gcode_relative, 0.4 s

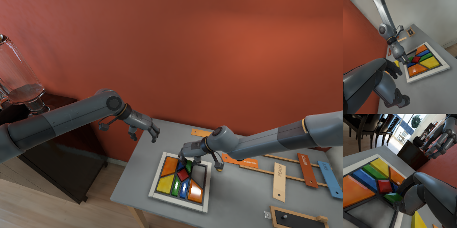R 483 -56 41, 1 0 -100, 20 98 0, 18, tips 17 30 123, 25 64 125, 6 64 124, -14 42 56. L 521 137 155, 0 -1 -100, -6 100 -1, 59, tips 16 -9 123, 27 -84 125, 6 -84 125, -13 -40 66. Base. Camera 132 4 683, 71 4 -70, 5 -100 0

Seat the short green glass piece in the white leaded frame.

T1 G91 G1 X-0.6 Y0.7 Z-1.8 A1.5 B-0.4 C0.0 S3.3
